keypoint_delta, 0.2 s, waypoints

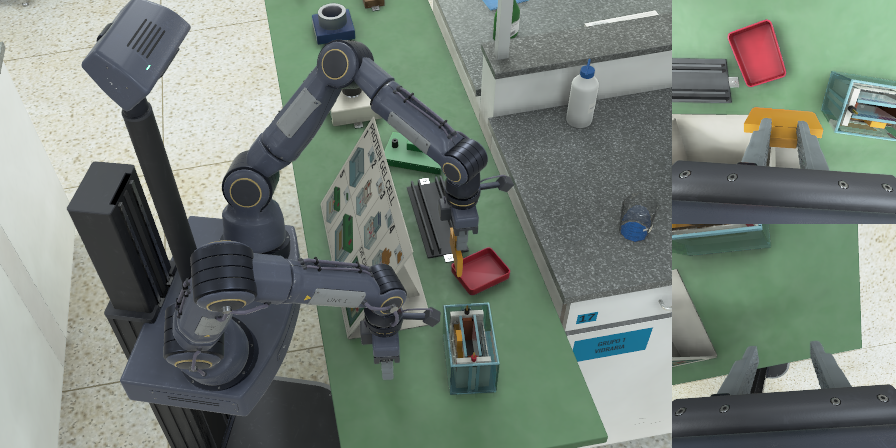R -16 1366 872, 0 100 0, 1 0 -100, 57. L 149 1328 1136, -1 100 0, 8 0 -100, 27. Base. Camera 1537, -6 74 67, 100 8 0

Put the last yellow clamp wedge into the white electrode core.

R500500501501501498499500498 L519500400501500505503500495 B499500500
